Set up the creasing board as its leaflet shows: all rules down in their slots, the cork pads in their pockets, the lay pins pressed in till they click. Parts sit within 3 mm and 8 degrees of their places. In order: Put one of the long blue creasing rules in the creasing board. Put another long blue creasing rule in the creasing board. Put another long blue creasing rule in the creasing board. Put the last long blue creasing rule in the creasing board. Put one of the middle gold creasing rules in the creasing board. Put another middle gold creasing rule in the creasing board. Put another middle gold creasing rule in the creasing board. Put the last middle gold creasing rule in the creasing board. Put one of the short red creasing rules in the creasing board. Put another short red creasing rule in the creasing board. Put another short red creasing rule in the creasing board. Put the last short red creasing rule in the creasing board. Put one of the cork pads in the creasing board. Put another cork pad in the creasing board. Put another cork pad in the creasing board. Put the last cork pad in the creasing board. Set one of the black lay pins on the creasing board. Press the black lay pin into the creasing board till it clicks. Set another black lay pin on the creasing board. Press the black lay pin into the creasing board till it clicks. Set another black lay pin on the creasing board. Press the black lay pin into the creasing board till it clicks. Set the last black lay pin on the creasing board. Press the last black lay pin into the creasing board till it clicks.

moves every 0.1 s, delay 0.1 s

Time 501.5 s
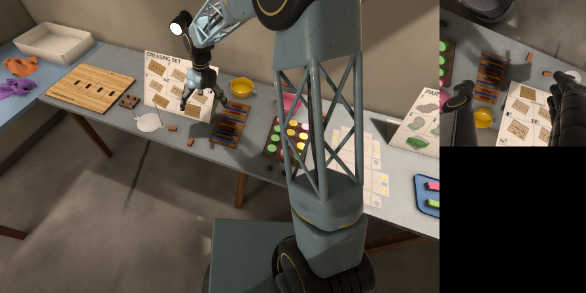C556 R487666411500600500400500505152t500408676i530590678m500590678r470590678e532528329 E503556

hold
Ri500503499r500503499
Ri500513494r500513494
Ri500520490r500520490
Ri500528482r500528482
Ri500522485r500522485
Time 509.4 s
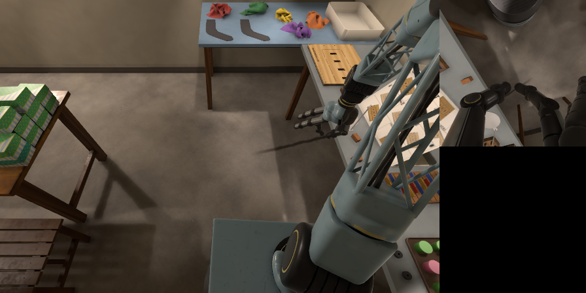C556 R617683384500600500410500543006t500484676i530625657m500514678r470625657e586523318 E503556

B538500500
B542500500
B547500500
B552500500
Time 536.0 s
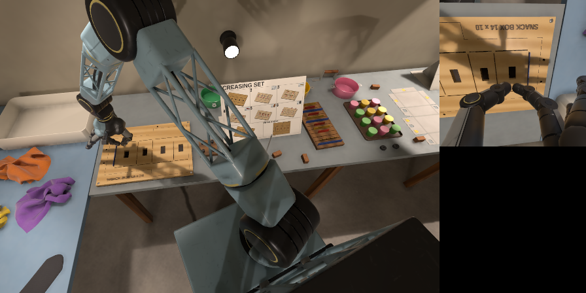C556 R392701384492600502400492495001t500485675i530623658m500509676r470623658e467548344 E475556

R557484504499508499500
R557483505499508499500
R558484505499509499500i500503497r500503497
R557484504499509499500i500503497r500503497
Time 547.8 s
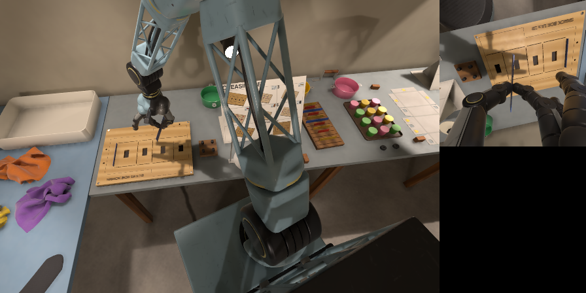C556 R438677389493600504401492510000t500488675i530594676m500508677r470594676e502522336 E475556

R454535497501492501500
R455536497500492501500
R456536497500492501500
R458537498501492501500
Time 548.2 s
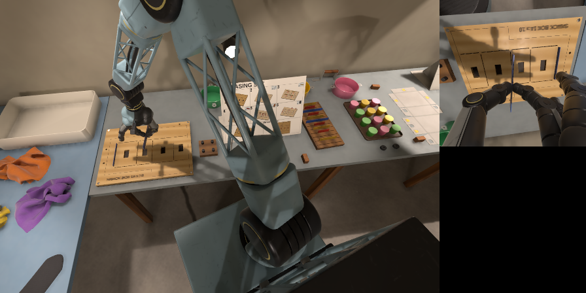C556 R419692387492600503400492498000t500488675i530594676m500508677r470594676e487534344 E475556

R462538498501493502500
R468538498501494502500
R479533500501496501500
R489525500
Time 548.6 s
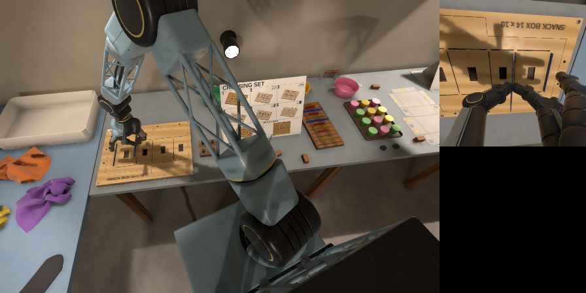C556 R403707386491600502401491488000t500488675i530594676m500508677r470594676e474548350 E475556

R496516500
R499509500
R500505500500500501500
R500503500
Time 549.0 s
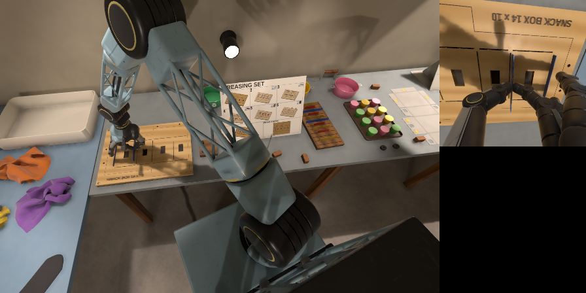C556 R400715386491600503401491486000t500488675i530594676m500508677r470594676e468554352 E475556

R500502500
hold
R501500501
hold
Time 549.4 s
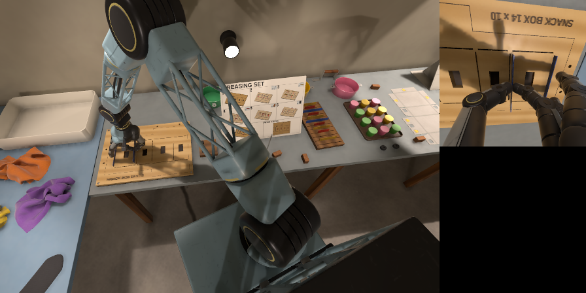C556 R399717386490599503401491486000t500488675i530594676m500508677r470594676e468555353 E475556

hold
hold
R502503501500500499500
R503507503
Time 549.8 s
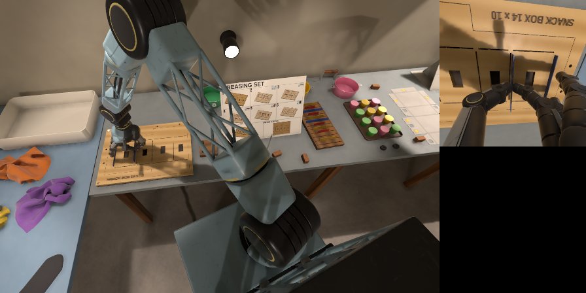C556 R400717386490599503401491486000t500488675i530594676m500508677r470594676e469555353 E475556

R503508503500499499500
R501506501
R501504500
R500504499
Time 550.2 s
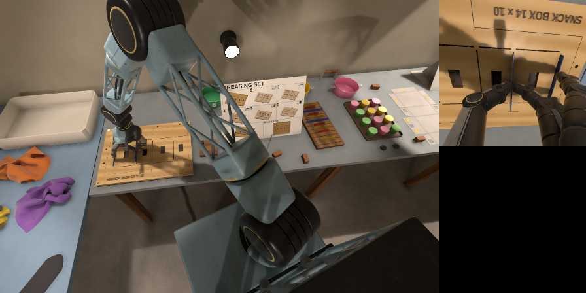C556 R401719387491600503401492485000t500488675i530594676m500508677r470594676e468557354 E475556

R500504499
R500504498
R501504499499500500500
R501505500498500500500
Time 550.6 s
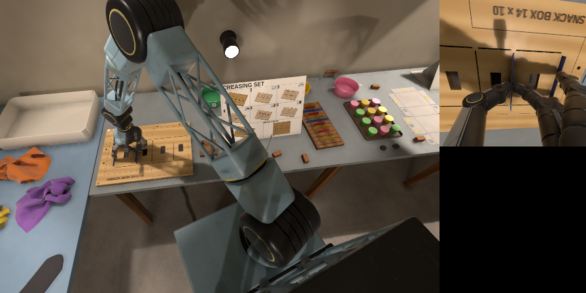C556 R401721387491600503401492485000t500488675i530594676m500507677r470594676e467558354 E475556

R500505500
hold
hold
hold
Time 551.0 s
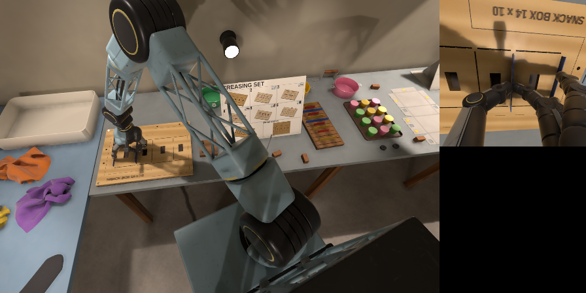C556 R400721387491600501401491485000t500488675i530594676m500507677r470594676e467559355 E475556

R501497500
R500491499501500500500
R498486499
R497485498502500500500
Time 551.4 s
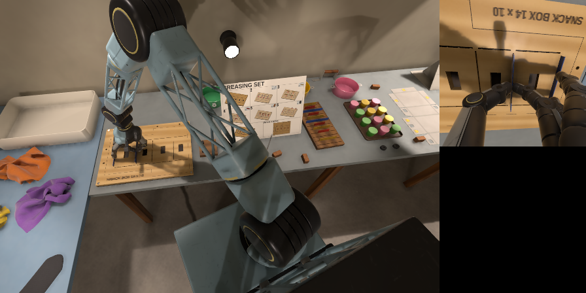C556 R401720387491600502401492485000t500488675i530594676m500507677r470594676e468557354 E475556

hold
hold
R500501501
hold
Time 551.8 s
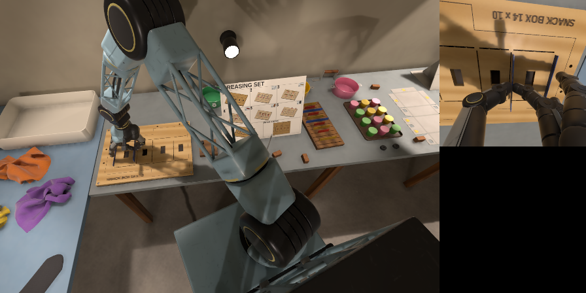C556 R400716386491600503401492485000t500488675i530594676m500507677r470594676e468555352 E475556

R500500500
R500499499
hold
R500500499
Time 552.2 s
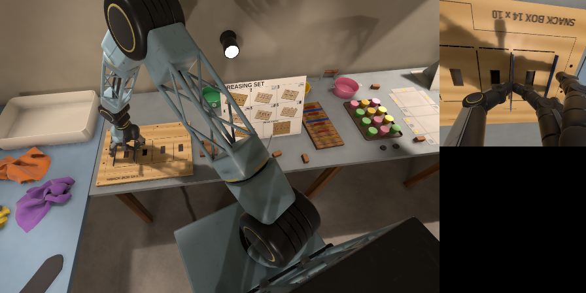C556 R400716386491600503401492485000t500488675i530594676m500507677r470594676e468555352 E475556

R501501500
R502504501
R503506501
R502507500
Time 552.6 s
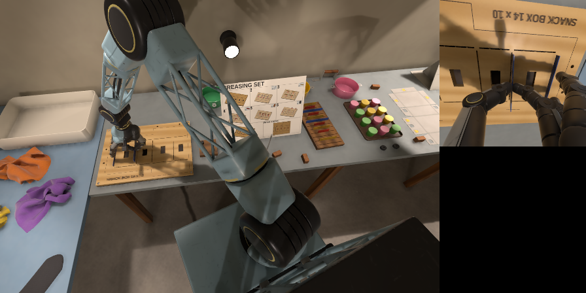C556 R400717387491600503401492485000t500488675i530594676m500507677r470594676e468555352 E475556

R501506500
R500504500
R500504500
R500504499
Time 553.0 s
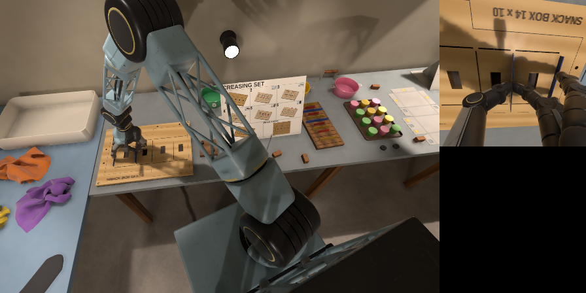C556 R400720387491600503401492485000t500488675i530594676m500507677r470594676e467557353 E475556

R501504498
R501504499498500500500
R500504500
R500503500498500499500
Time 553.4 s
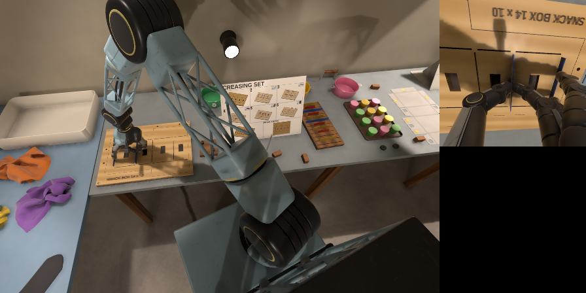C556 R401721386491600502401492485000t500488675i530594676m500507677r470594676e467558354 E475556

R499501499
R500500499
hold
hold
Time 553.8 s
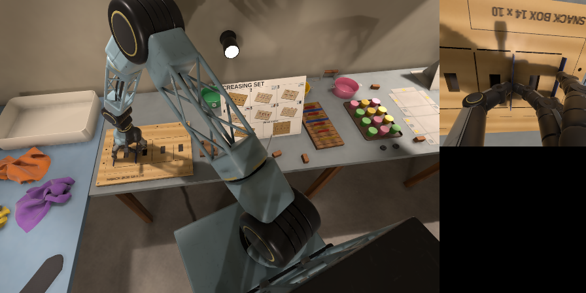C556 R400722386492600501401492485000t500488675i530594676m500507677r470594676e467559355 E475556

R500499500
R500498501
R500499502
R500501501
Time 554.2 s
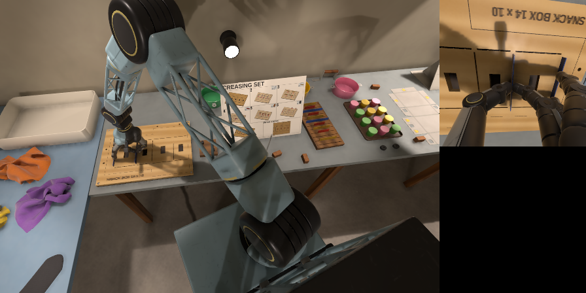C556 R400722387492600501401492485000t500488675i530594676m500507677r470594676e467559355 E475556

R501501501
hold
hold
hold
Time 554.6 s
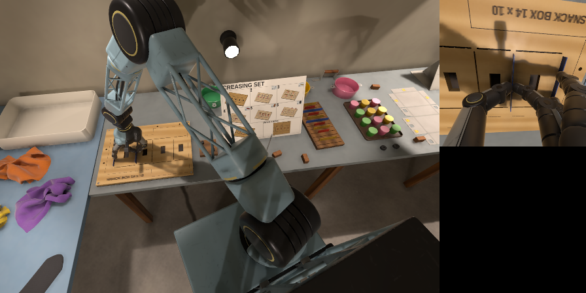C556 R400722387492600501401492485000t500488675i530594676m500507677r470594676e467559355 E475556

Rt500507497m500488494
R500500500t500502499m500496498
Rt500499500m500501500
hold
Rt500499500
Rt500499500m500500499
Rt500497500i500504498m500503500r500504498
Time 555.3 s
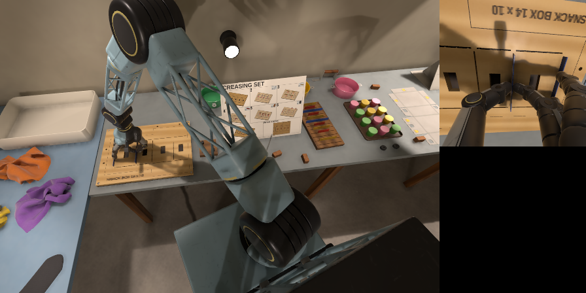C556 R400722387492600501401492485000t500486676i530594676m500510677r470594676e467559355 E475556

Rt500494500i500512494m500507500r500513494
Rt500495500i500516491m500507501r500517491
Rt500497500i500521488r500516490
R500499500i500515491r500516489
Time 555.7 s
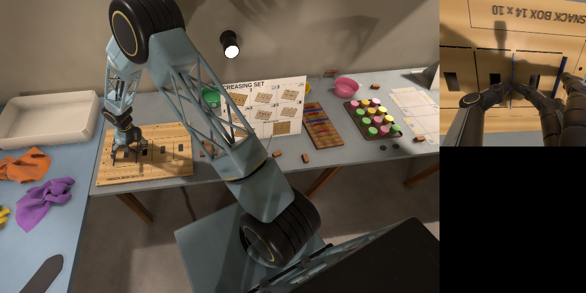C556 R400722387492600501401492485009t500482676i530604671m500515677r470605671e467559355 E475556

R500494500i500511492r500513490
R501488500t500502500i500508493m500499500r500511491
R505479500r500506495
R511473500500501500500t500507497i500501499m500490496r500499501
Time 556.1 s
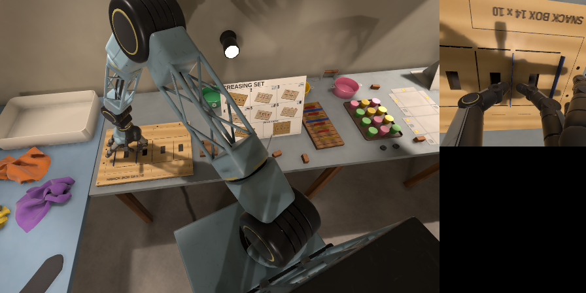C556 R400720387492600501401492485012t500481676i530620661m500516678r470621660e468558355 E475556

R521466499500504500500t500502500i500502498m500498500r500501499
R531462500500506500500t500504498i500500501m500494498r500499501
R542464500499507500500t500508497i500495504m500489496r500494505
R549471500499507499500t500499501i500501499m500502501r500502499
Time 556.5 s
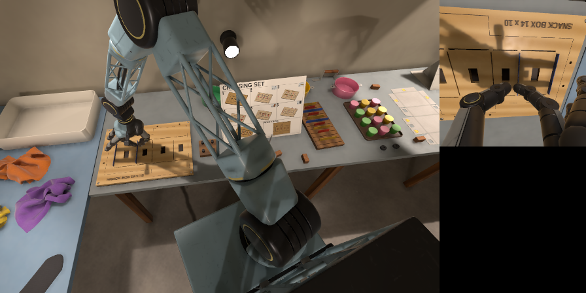C556 R408707387492600502401492490003t500485675i530623658m500511676r470623658e477546351 E475556

R553478500499507499500t500503499i500498502m500497499r500498501
R554481500499507499500t500497502i500504497m500506503r500504496
R556482500499508499500
R556482500499509499500i500502498
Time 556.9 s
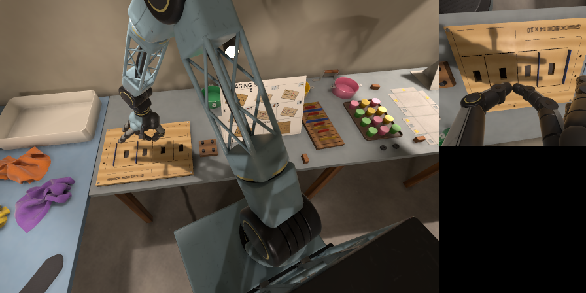C556 R429696387492600502400492500000t500487674i530623659m500509676r470621659e491534347 E475556

R556482500500509499500
R556483501500508499500
R556483501499509499500
R556484501499509499500
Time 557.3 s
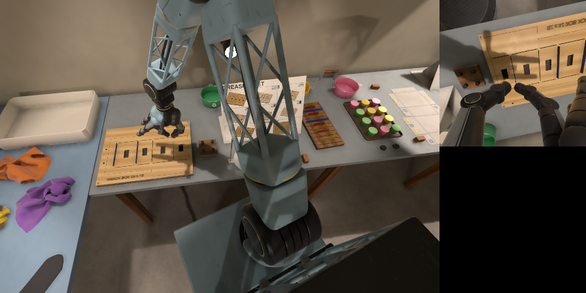C556 R452689387492600503401492512005t500485676i530624657m500513678r470624657e505524341 E475556

R556485501499509499500
R556486502499509499500
R557487503499509499500
R557488503500509499500
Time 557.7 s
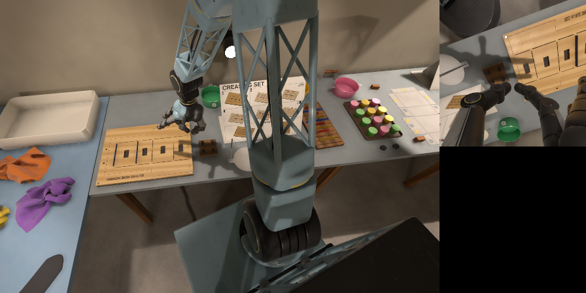C556 R475683388493600503403492525005t500485676i530625657m500513678r470624657e519517334 E475556

R557489503500510499500
R557490503499510499500
R558492504499510499500
R558492505499510499500
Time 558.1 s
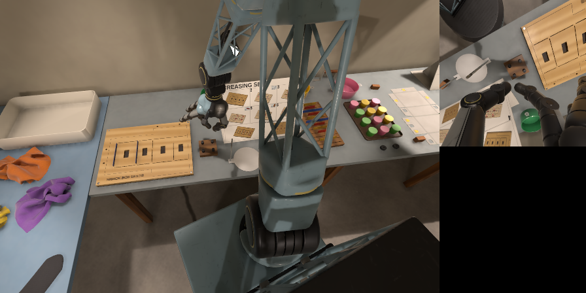C556 R498678389494600504408493538005t500485676i530625657m500513678r470624657e530513328 E475556

R558494505500510499500
R557495506500510499500
R557496506500510499500
R558496507499510499500
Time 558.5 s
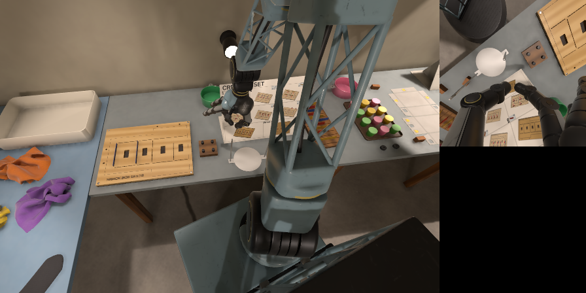C556 R522675391495600504414493551005t500485676i530625657m500513678r470624657e539511324 E475556

R558498507499510499500
R558499507499510499500
R558500508500510499500
R557499508500510499500
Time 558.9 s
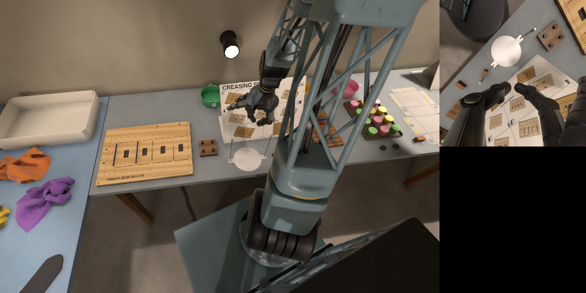C556 R546674394496600504422494563005t500485676i530625657m500513678r470624657e547511323 E475556

R558500507500510499500
R558500508500509499500
R558500508500509499500
R557499508500510499500
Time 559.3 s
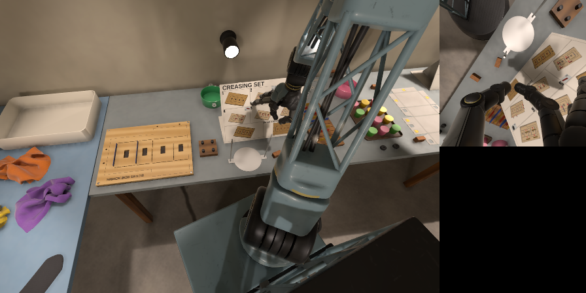C556 R570674397496600504432494573005t500485676i530625657m500513678r470624657e555513326 E475556

R557500508500510499500
R557500508500510500500
R558501509500509500500
R558502509500509499500
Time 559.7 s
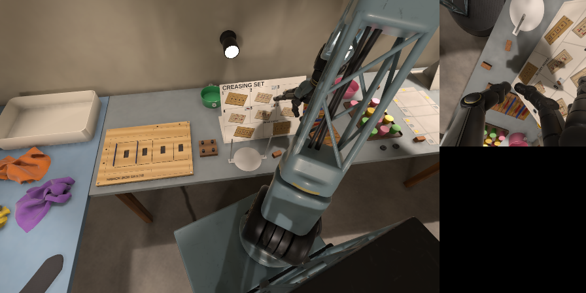C556 R593674401497600504442495582005t500485676i530625657m500513678r470624657e564516329 E475556

R556504511500509499500
R556505513500509499500
R555508515500509499500
R553511518500509499500
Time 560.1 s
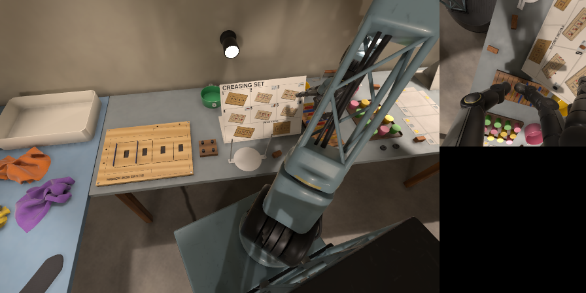C556 R617675405498600504453495588005t500485676i530625657m500513678r470624657e574523335 E475556

R548517523500509500500
R542524528500508500500
R528532534500508499500
R513538538500508499500
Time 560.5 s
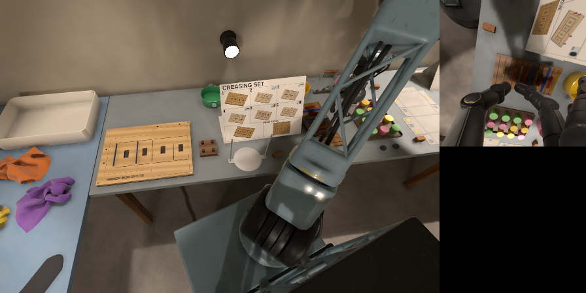C556 R636682414498600503465496593005t500485676i530625657m500513678r470624657e586534345 E475556

R500541539501507499500
R495543538501507499500
R494544533501507499500
R494542528501506499500
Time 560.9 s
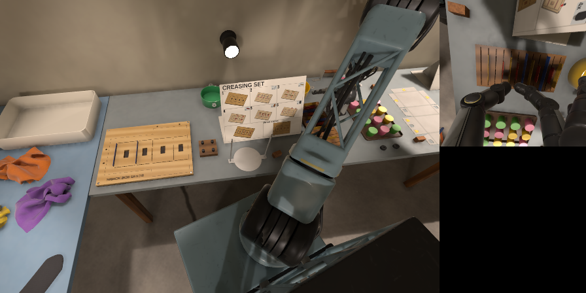C556 R640698429498600503475497597005t500485676i530625657m500513678r470624657e590550360 E475556

R496535519501504499500
R496526512
R497516506
R498509502
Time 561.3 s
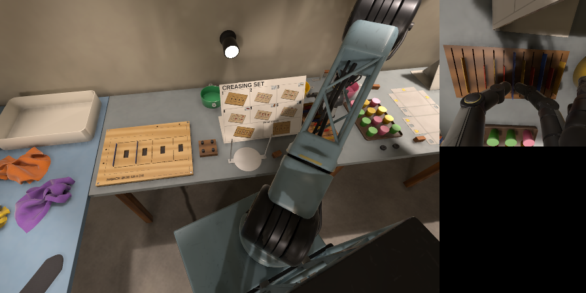C556 R638713438499600503481497598005t500485676i530625657m500513678r470624657e590562369 E475556

R499504500
R499502500
hold
R500500500
